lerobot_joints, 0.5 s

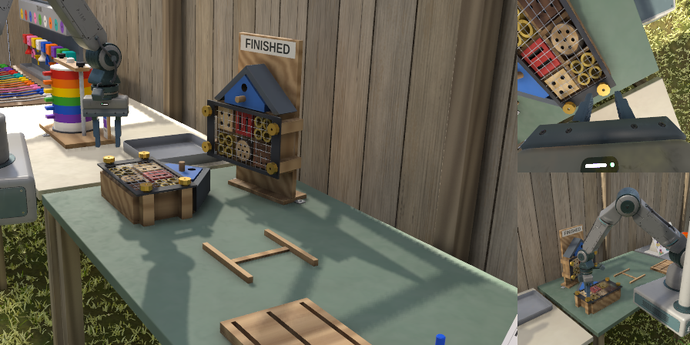R joints -69 43 -26 109 32 34 128, 379 369 140, 1 1 -100, -96 27 -1, 40. Torso joints 609. Base. Camera 120 -1332 597, 36 88 -30, 93 -37 3
{"j1.pos": -69.1, "j2.pos": 43.1, "j3.pos": -25.6, "j4.pos": 109.5, "j5.pos": 32.1, "j6.pos": 33.6, "j7.pos": 128.3, "grip.pos": 36, "t1.pos": 609.3, "forward.pos": 0.0, "left.pos": 0.0, "turn_left.pos": 0.0}

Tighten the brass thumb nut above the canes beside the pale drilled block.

{"j1.pos": -75.1, "j2.pos": 31.2, "j3.pos": -32.2, "j4.pos": 116.0, "j5.pos": 26.1, "j6.pos": 39.4, "j7.pos": 132.6, "grip.pos": 73, "t1.pos": 609.3, "forward.pos": 0.0, "left.pos": 0.0, "turn_left.pos": 0.0}
